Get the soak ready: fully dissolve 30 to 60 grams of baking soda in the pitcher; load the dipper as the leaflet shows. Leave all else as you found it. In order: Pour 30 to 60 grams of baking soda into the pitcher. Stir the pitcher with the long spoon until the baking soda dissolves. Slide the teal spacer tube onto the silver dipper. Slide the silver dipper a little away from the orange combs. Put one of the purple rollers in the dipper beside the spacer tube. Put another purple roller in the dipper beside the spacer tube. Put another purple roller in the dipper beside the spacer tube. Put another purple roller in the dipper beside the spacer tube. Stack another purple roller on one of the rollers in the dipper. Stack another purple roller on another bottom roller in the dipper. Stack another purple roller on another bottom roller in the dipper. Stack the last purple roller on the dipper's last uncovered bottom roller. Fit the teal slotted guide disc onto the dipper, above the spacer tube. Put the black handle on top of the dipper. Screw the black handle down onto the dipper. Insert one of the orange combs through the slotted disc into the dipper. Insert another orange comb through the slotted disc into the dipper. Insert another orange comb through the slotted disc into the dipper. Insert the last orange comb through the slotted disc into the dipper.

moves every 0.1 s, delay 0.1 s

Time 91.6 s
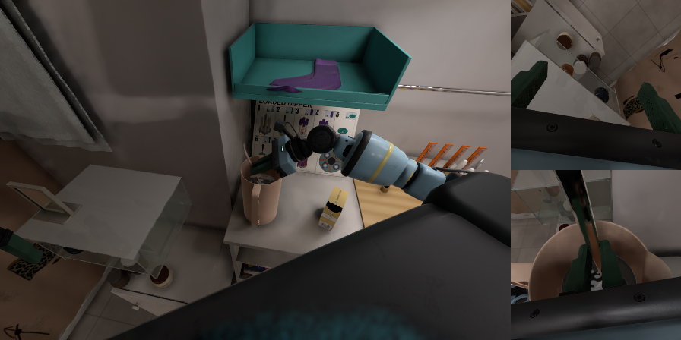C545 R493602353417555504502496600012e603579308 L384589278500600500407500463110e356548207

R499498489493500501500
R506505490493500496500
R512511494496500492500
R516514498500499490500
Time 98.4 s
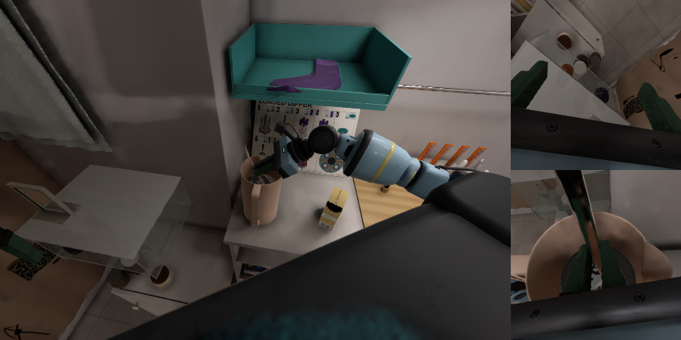C545 R494603353418557505503495600012e603578308 L384589278500600500407500463110e356548207

R491491491495500507500
R499498490493500501500
R506505491493499496500
R512512494496499492500
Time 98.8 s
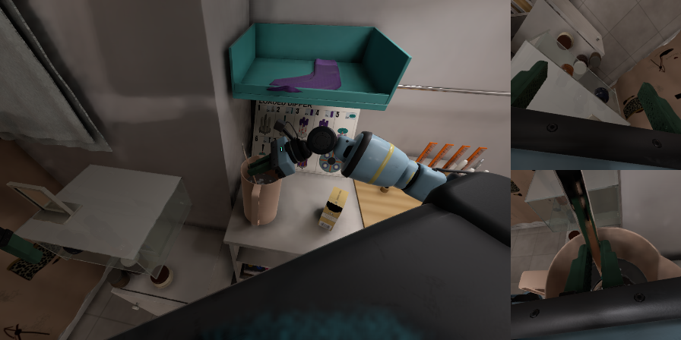C545 R493602349416555499502504600012e603578308 L384589278500600500407500463110e356548207

R516515498500500490500
R514510504503500491500
R510504509505500494500
R502500511506500499500
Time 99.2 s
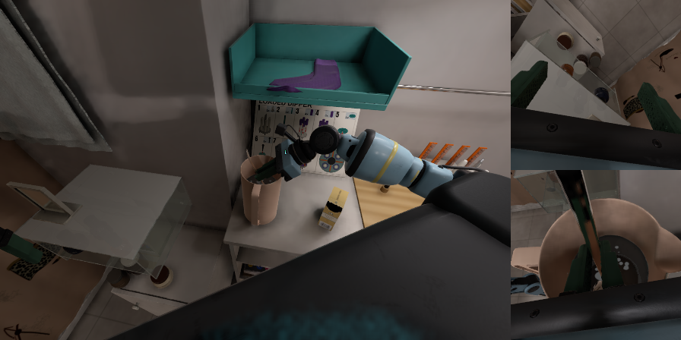C545 R499606351424564501503501600012e605576308 L384589278500600500407500463110e356548207

R494498510506500504500
R487492506504500508500
R484486501501500510500
R486486495498500509500
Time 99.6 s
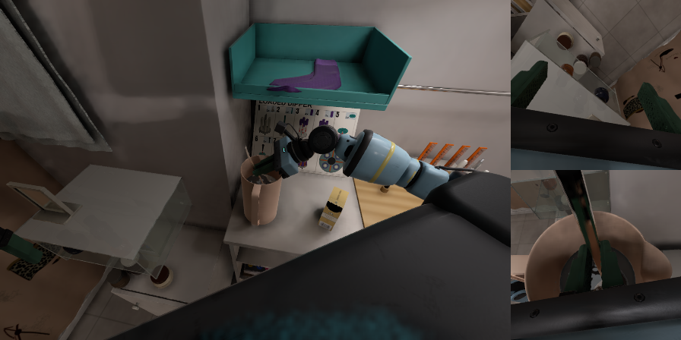C545 R495604353419558505503495600012e604577308 L384589278500600500407500463110e356548207

R491491491495499506500
R499499490493499501500
R506506491493500496500
R512511494496500492500
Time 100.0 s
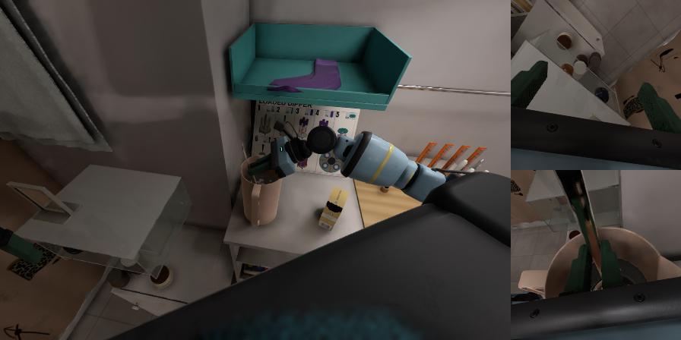C545 R493602349416555499502505600012e603579307 L384589278500600500407500463110e356548207

R515513498500500490500
R514510503503500491500
R510505509505500494500
R502500511506500499500
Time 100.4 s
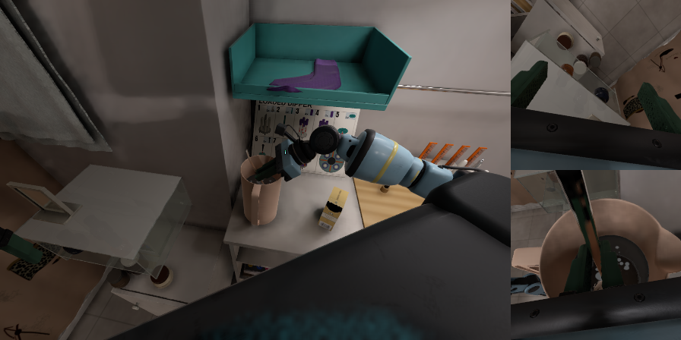C545 R499606351424564502503501600012e605576308 L384589278500600500407500463110e356548207

R494498510506499504500
R487492506504500508500
R484487501501500510500
R486486495498500509500
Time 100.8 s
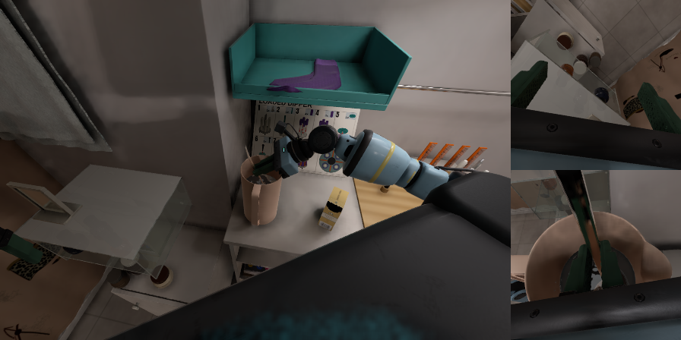C545 R494603353417556505503495600012e603578308 L384589278500600500407500463110e356548207

R491491492495500506500
R499498490493500501500
R506506490493499496500
R512512494496499492500
